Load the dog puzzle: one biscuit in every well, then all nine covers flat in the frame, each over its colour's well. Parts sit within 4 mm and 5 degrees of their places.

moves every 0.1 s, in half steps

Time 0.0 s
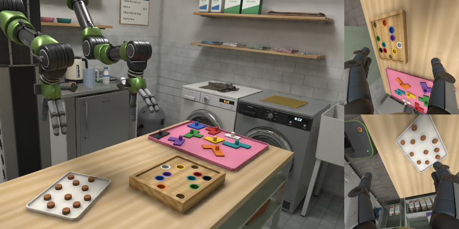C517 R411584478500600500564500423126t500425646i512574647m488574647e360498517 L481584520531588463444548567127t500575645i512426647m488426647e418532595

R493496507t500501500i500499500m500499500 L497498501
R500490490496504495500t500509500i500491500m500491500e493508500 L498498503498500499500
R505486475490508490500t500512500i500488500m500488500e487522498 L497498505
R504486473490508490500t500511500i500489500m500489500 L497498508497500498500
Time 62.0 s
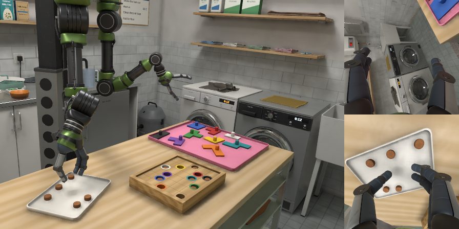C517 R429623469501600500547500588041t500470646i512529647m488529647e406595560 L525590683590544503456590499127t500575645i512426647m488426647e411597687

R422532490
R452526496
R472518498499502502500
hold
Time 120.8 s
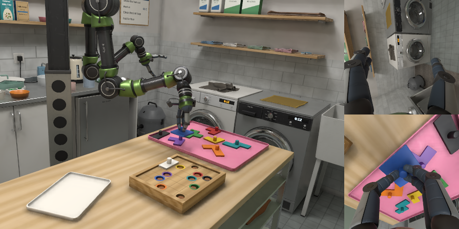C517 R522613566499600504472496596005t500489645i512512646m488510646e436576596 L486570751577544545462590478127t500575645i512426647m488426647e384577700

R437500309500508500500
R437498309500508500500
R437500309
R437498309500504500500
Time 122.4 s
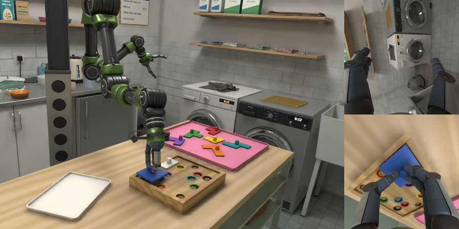C517 R495619480498600506469494595005t500488645i512512646m488510646e445569566 L486570751577544545462590478127t500575645i512426647m488426647e384577700

hold
R497500501t500514494
hold
hold
hold
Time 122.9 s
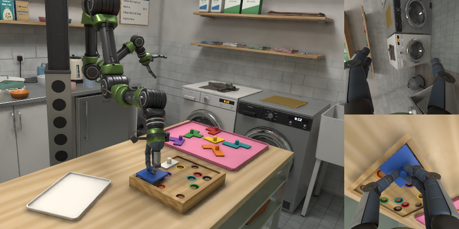C517 R495619480498600506469494595006t500488645i512512646m488510646e445569566 L486570751577544545462590478127t500575645i512426647m488426647e384577700

hold
hold
R498496503
R497496505
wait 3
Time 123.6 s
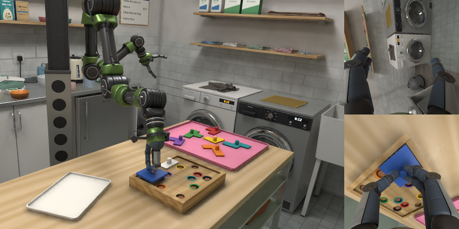C517 R495619480498600506469494595006t500488645i512512646m488510646e445569567 L486570751577544545462590478127t500575645i512426647m488426647e384577700

hold
R498500503498498499500
R499504504
R499508504
R498512503
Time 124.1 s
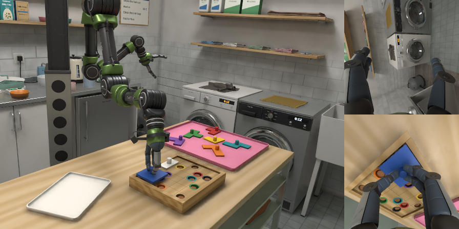C517 R495620480498600505469495595006t500488645i512512646m488510646e445570567 L486570751577544545462590478127t500575645i512426647m488426647e384577700

R496512502
R494512501
R493508500498500499500
R492504502
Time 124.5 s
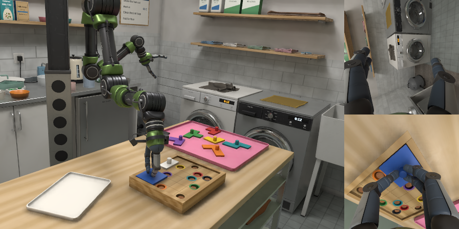C517 R495622480498600505469495595006t500488645i512512646m488510646e444570568 L486570751577544545462590478127t500575645i512426647m488426647e384577700

hold
R494498501
hold
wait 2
Rt500511496i500489496m500491497
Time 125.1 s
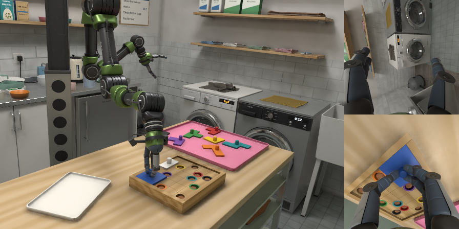C517 R494623480498600504469495595006t500488645i512512646m488510646e444570568 L486570751577544545462590478127t500575645i512426647m488426647e384577700

R496498502500498500500t500504499i500496499m500497499
Rt500499500i500501500m500501500
Rt500498500i500502500m500502500
Rt500497500i500503500m500503500
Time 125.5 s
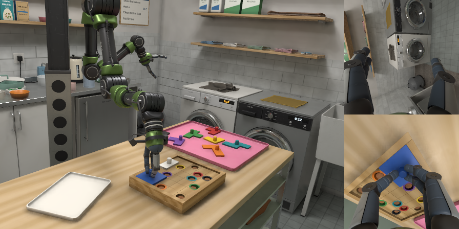C517 R494622480498600504468495595010t500486646i512514647m488512647e444570568 L486570751577544545462590478127t500575645i512426647m488426647e384577700

R497496501t500496500i500504500m500504500
R497486501t500488500i500511500m500513500
R497474501t500490500i500509500
R499460504m500508500
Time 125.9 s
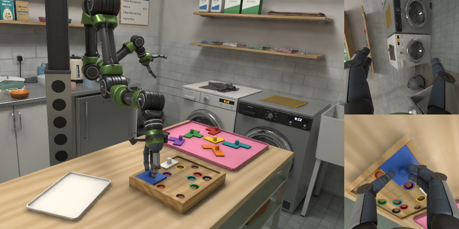C517 R494621480498600504468495595028t500476646i512522647m488522647e444570568 L486570751577544545462590478127t500575645i512426647m488426647e384577700

R501456513t500498500
R507464539500498500500
R516478572500496500500
R528490614498492499500
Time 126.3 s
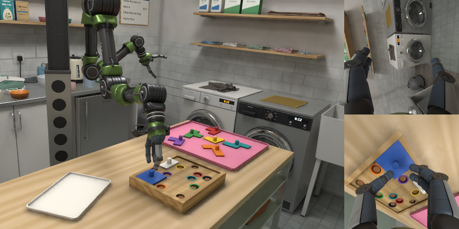C517 R496616487498600504467496594033t500474646i512525647m488524647e443571571 L486570751577544545462590478127t500575645i512426647m488426647e384577700

R539494648498488499500
R545496671498484499500
R546498684498480499500
R548498688498476499500
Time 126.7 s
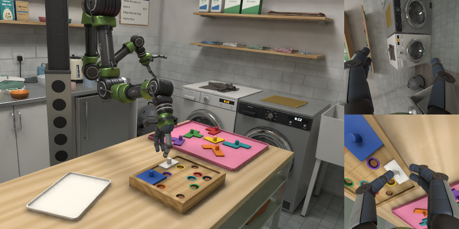C517 R503615513498600502459497591033t500474646i512525647m488524647e438575585 L486570751577544545462590478127t500575645i512426647m488426647e384577700

R547498690499474497500
R547498690501472498500
R547498690501470498500
R549500691501466498500
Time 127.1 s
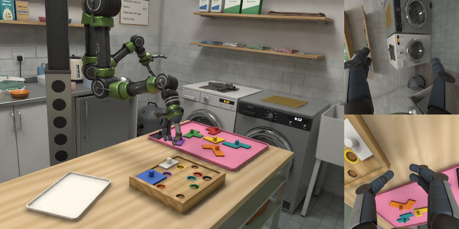C517 R511615542499600501445498584033t500474646i512525647m488524647e429577596 L486570751577544545462590478127t500575645i512426647m488426647e384577700

R550500689499464497500
R549506684499464497500
R545512674499464497500
R540526654501468498500
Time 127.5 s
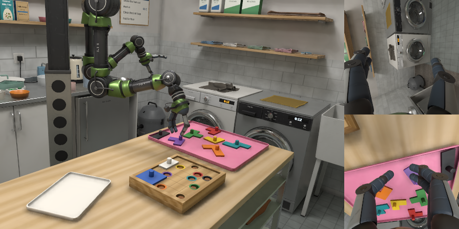C517 R519616570500600499430500572033t500474646i512525647m488524647e423577598 L486570751577544545462590478127t500575645i512426647m488426647e384577700

R533538629501474498500
R524542599503480499500
R517538570501486498500
R509528543
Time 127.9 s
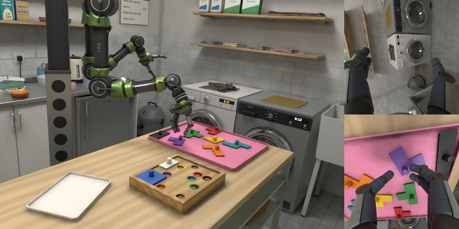C517 R523622585500600500423500564033t500474646i512525647m488524647e423577598 L486570751577544545462590478127t500575645i512426647m488426647e384577700

R506518523
hold
hold
R500500500500498500500
